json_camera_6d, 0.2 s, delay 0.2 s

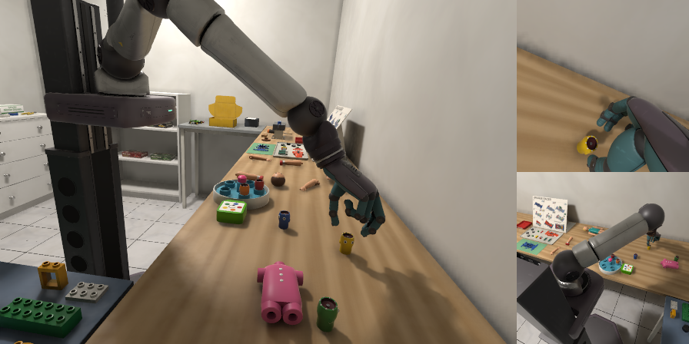R 189 107 543, -6 95 29, 88 19 -43, 44, tips 15 17 124, 24 76 126, 6 76 126, -10 40 66, -22 39 60. Base. Camera 1116, 6 -95 -29
{"arm": {"position": [0.189, 0.107, 0.543], "rotation": [0.470, -0.232, 0.852, 0.881, 0.192, -0.433], "gripper": 0.044, "thumb": [0.015, 0.017, 0.124], "index": [0.024, 0.076, 0.126], "middle": [0.006, 0.076, 0.126], "ring": [-0.010, 0.040, 0.066], "little": [-0.022, 0.039, 0.060]}, "base": [0.000, 0.000, 0.000]}

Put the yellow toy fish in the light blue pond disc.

{"arm": {"position": [0.188, 0.122, 0.549], "rotation": [0.470, -0.231, 0.852, 0.881, 0.190, -0.434], "gripper": 0.032, "thumb": [0.015, 0.023, 0.124], "index": [0.024, 0.070, 0.126], "middle": [0.006, 0.070, 0.126], "ring": [-0.010, 0.040, 0.066], "little": [-0.021, 0.039, 0.060]}, "base": [0.000, 0.000, 0.000]}
